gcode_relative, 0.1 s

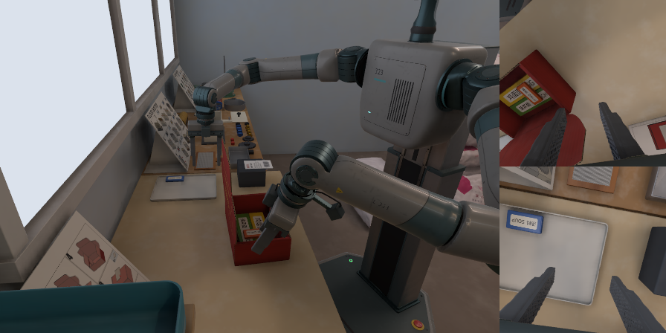R 603 -392 114, 3 0 -100, -96 29 -3, 84. L 644 167 174, 16 -41 -90, 68 70 -20, 50. Base. Camera 915 667 644, -38 -81 -45, -91 42 1

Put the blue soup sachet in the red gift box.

T1 G91 G1 X16.1 Y-15.9 Z-5.3 A0.0 B0.3 C-0.4 S84.2
